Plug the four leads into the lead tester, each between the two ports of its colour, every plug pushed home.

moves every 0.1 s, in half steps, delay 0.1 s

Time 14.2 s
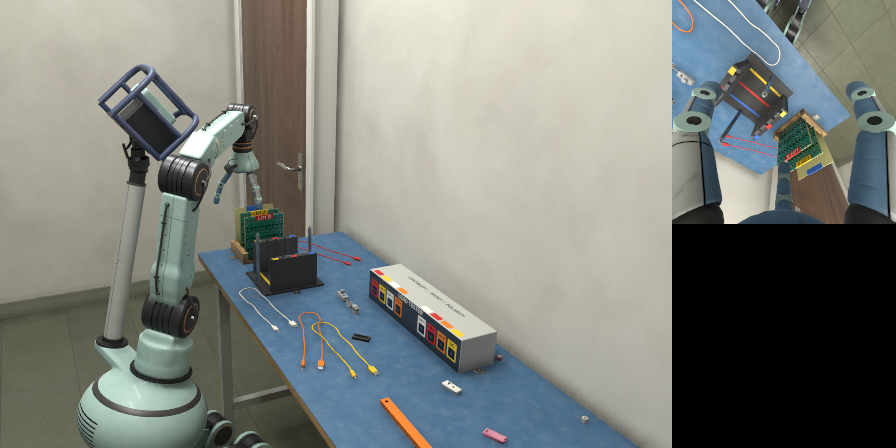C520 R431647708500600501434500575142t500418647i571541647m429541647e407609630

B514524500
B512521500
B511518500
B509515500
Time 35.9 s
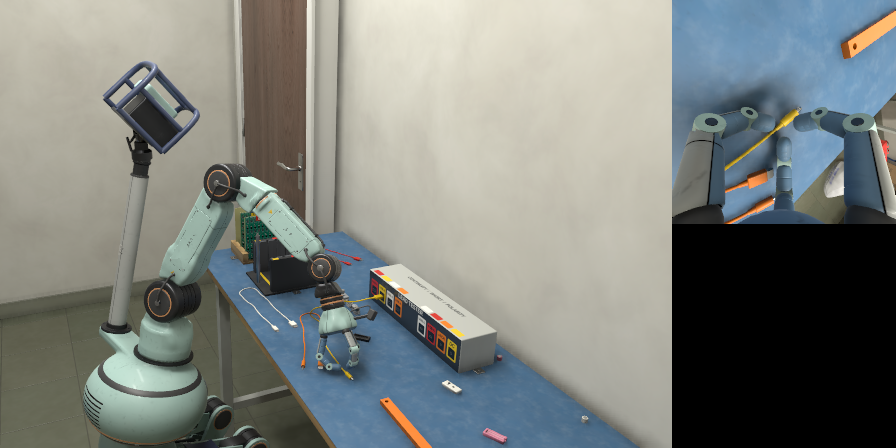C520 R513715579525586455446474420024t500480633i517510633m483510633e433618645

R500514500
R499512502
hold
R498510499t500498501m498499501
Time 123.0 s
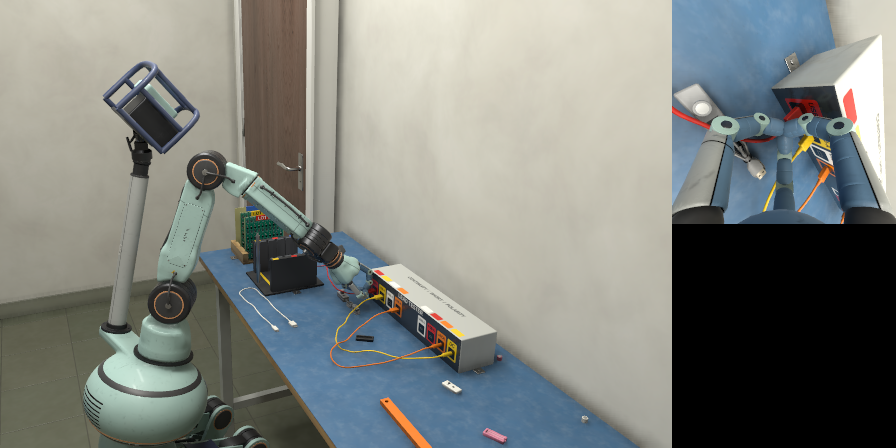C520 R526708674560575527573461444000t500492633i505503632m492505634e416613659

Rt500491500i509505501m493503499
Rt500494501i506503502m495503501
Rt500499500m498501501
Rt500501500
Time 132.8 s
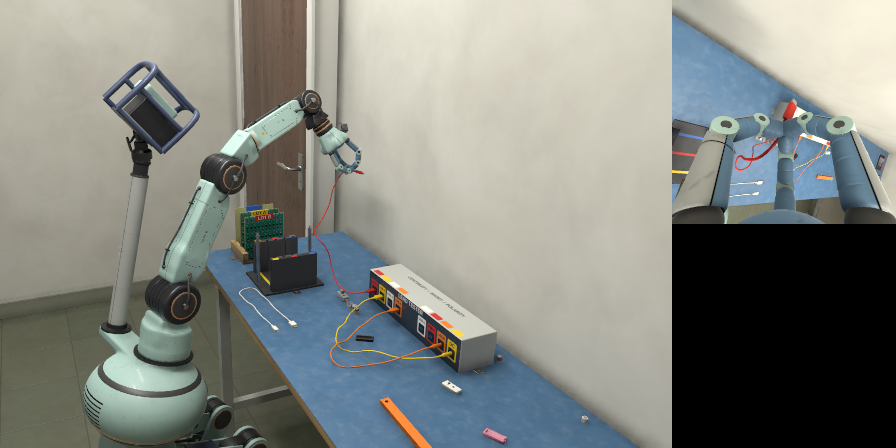C520 R516625722560580499540470414000t500493632i506502632m494506633e424619672

R502444392500492506500t500507495i490495492m510492491
R497456386500494506500t500505497i493497495m507494494
R489468384498494506500t500503498i496499497m504495496
R484476380498494506500
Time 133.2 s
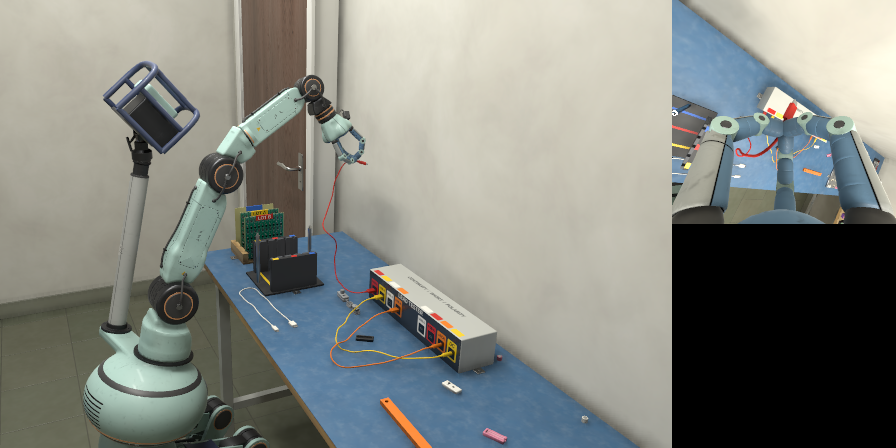C520 R516613698556583503546472416000t500492632i506502632m494505633e420616663

R482484382500496506500
R480492381498498506500i495498497m505496496
R478498380498498506500t500504497i494497496
R479506383t500505497i493497496m506495495
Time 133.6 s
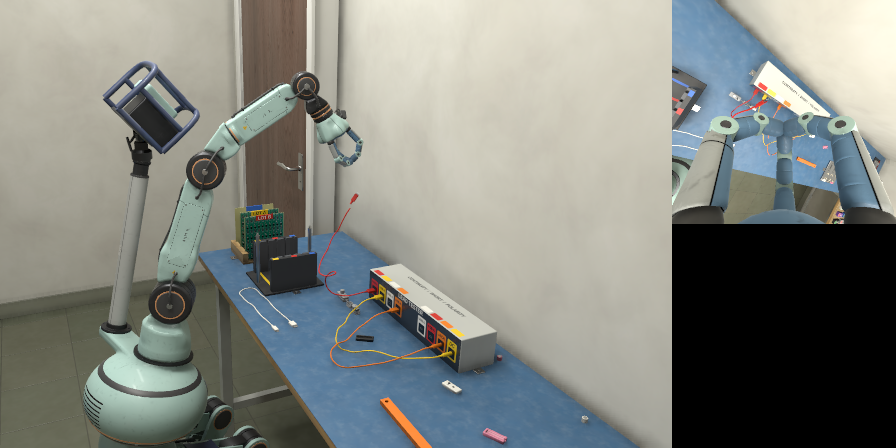C520 R512611672552585505551473418000t500492632i506503632m494504633e412612658

R489508428i493497495m507495494
R496502478498502501500t500506496i492496495m508495494
Ri491496494m508494493
R502502501t500507496
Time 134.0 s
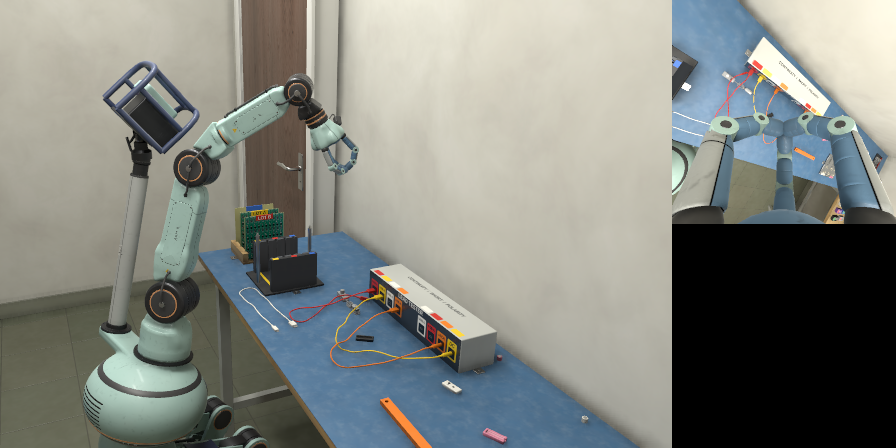C520 R509611659551586505551474418000t500492632i506503632m494504633e410612658

Rt500502498i497499498m503497497
Rt500501499i498500499m502498498
hold
hold
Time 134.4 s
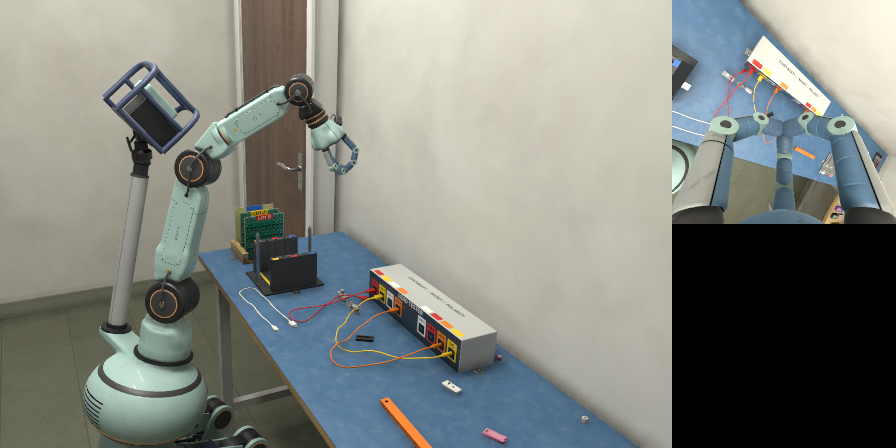C520 R510612659551586504551474418000t500492633i506503632m494504633e410612658

hold
hold
hold
hold
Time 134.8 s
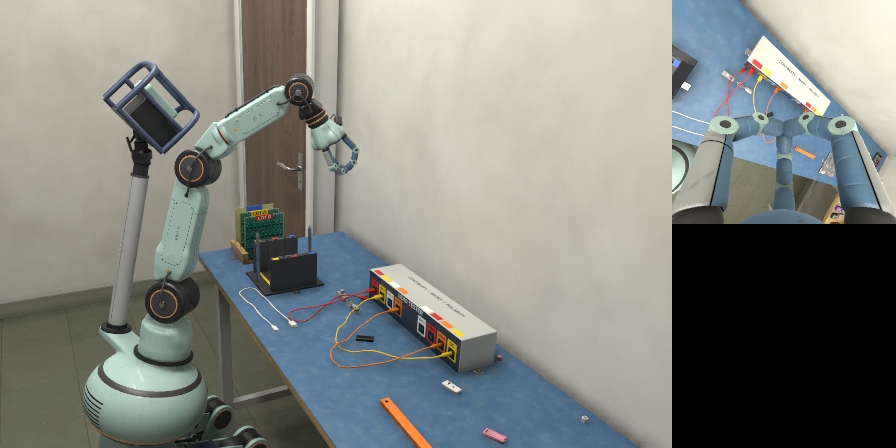C520 R510612659551586504551474418000t500492633i506503632m494504633e410612658

hold
hold
hold
hold
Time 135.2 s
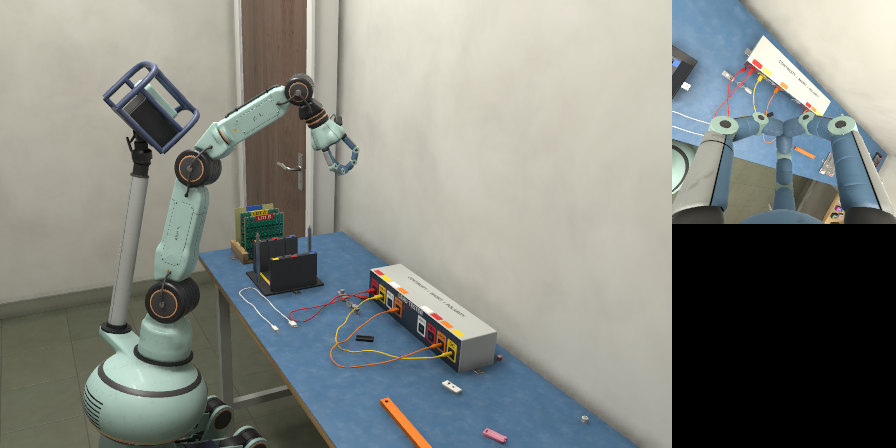C520 R510612659551586504551474418000t500492633i506503632m494504633e410612658

hold
hold
hold
hold
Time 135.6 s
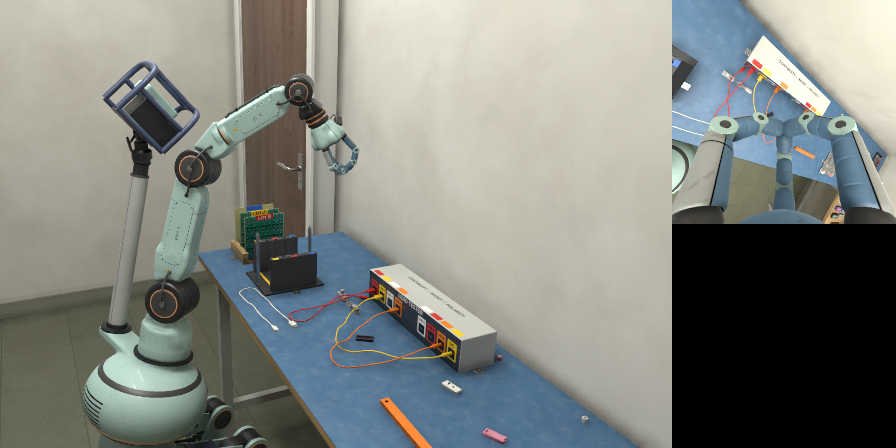C520 R510612659551586504551474418000t500492633i506503632m494504633e410612658

hold
hold
B496500500
B484499500
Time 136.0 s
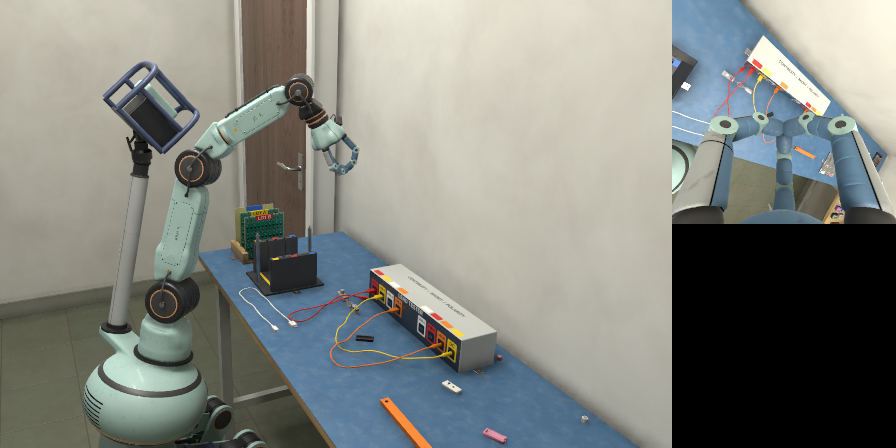C520 R510612659551586504551474418000t500492633i506503632m494504633e409612658

B469498500
B456498500
B449498500
B448497501
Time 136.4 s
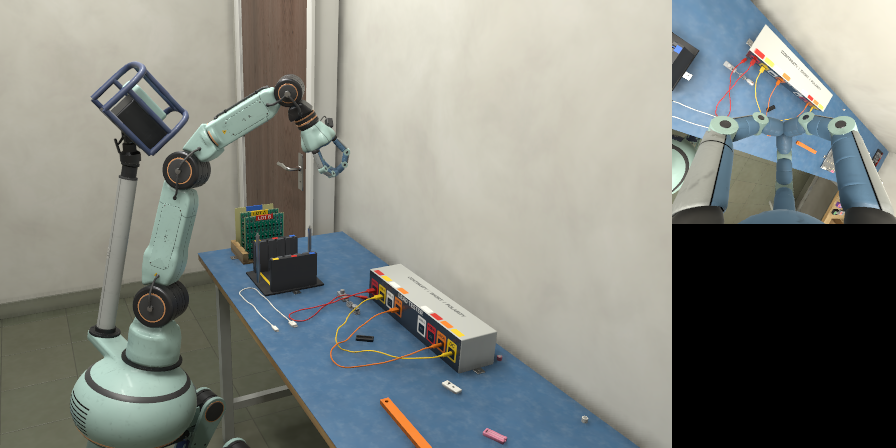C520 R499612649551586504551474418000t500492633i506503632m494504633e397612646

B454497501
B466498500
B482499500
hold
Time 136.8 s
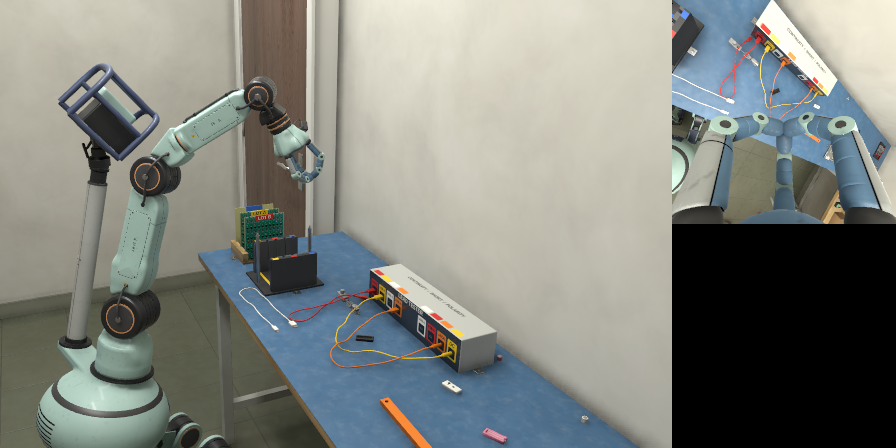C520 R485611636551586504551474418000t500492633i506503632m494504633e386612634

hold
Rm502498497
hold
Rm502498498
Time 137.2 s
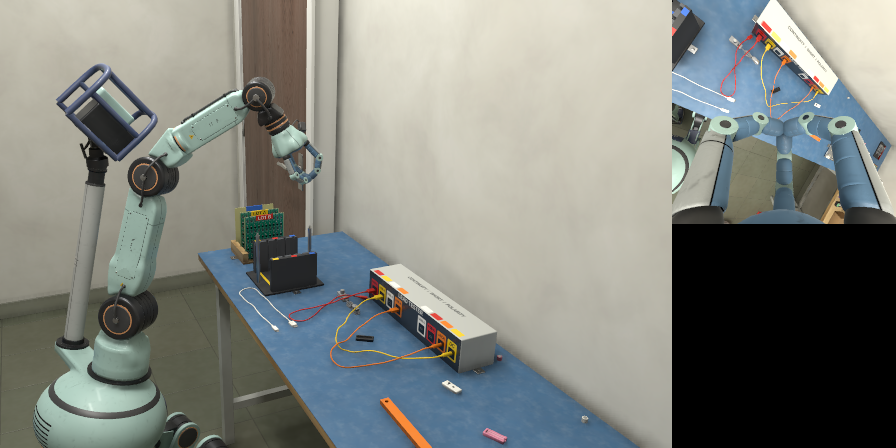C520 R486612636551586504551474418000t500492633i506503632m493504633e386612635

hold
hold
R501528504500496506500t500501499i499500499m501498499
R502560507499492516500t500496500i504503500m497501500
R503590511496482528500t500491500i509506500m492504500
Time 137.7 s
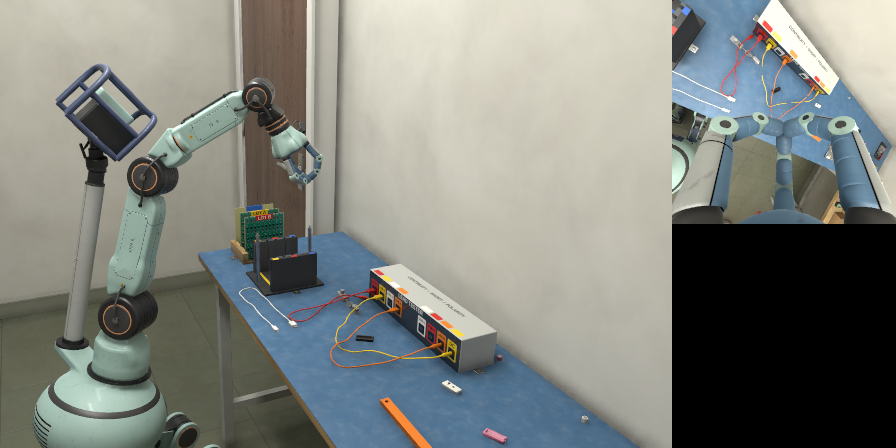C520 R486616637548588505554475419000t500492633i507504632m493504633e386612635

R503608511493470536500t500490500i510506501m491505500
R504622514493462538500i507504501
R504624514492458533500t500497500
R500626515492452520500
